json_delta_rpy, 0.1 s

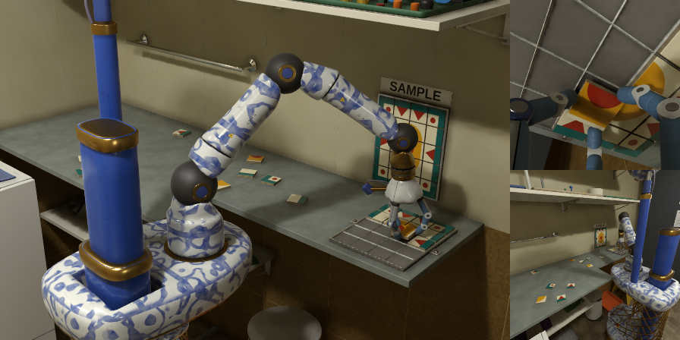R 495 -311 34, 9 -7 -99, 99 8 9, 51, tips 0 -31 146, 31 18 146, -30 17 146. Base. Camera -816 -1154 838, 63 67 -39, 73 -68 1

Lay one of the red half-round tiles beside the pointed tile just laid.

{"arm": {"position": {"x": -0.2, "y": 0.5, "z": -2.3}, "grip": 0.26}}
